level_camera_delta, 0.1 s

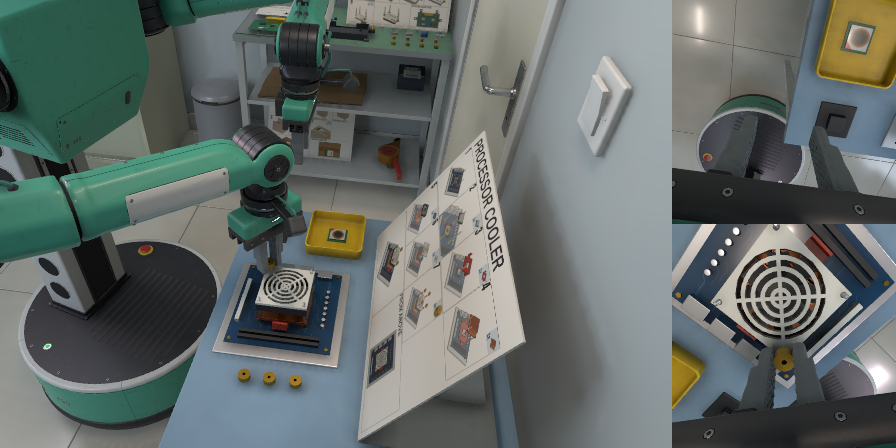R -87 596 586, 0 100 -1, -71 0 -71, 17. L -48 535 835, -1 100 -1, -13 -1 -99, 48. Camera 675, 3 66 76, 100 -4 0

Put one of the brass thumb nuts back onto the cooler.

R500501501501558499493 L500501500
